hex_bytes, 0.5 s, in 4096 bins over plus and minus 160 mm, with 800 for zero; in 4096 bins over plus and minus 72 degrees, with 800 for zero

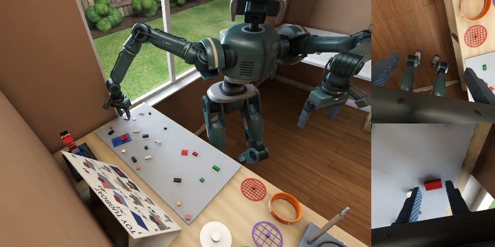R -385 752 893, 3 100 7, -93 0 35, 42. L 433 486 518, 0 100 0, -96 0 -28, 110. Base. Camera 797, -3 68 73, 100 4 0

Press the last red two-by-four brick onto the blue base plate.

7FB8068188098547FF9F0800800800800800800000800800800
